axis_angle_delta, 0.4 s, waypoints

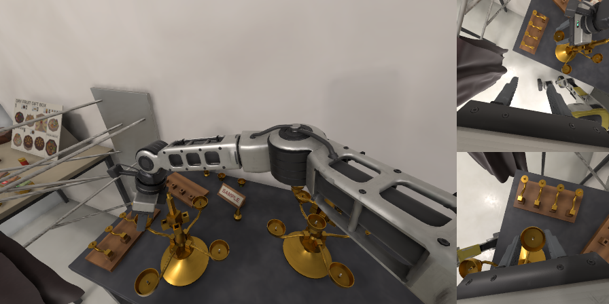R 474 152 143, 1 35 -94, 100 -4 0, 47. L 335 298 369, 19 -7 -98, -34 -94 0, 59. Base. Head -11 33. Camera 128 -17 557, 82 -16 -54, -19 -98 0

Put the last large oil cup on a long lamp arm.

right position: 0.0 0.0 -0.8; gripper: 3.7
base: 0.0 0.0 0.0
